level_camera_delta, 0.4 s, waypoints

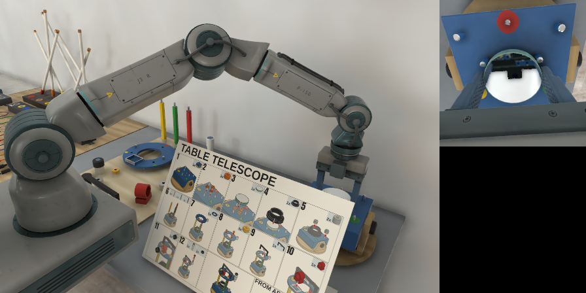R 301 498 711, 0 100 0, 84 0 -55, 75. Base. Camera 619, 0 45 89, 100 -1 0

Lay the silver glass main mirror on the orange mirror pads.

R499503500500500500492 B500500500
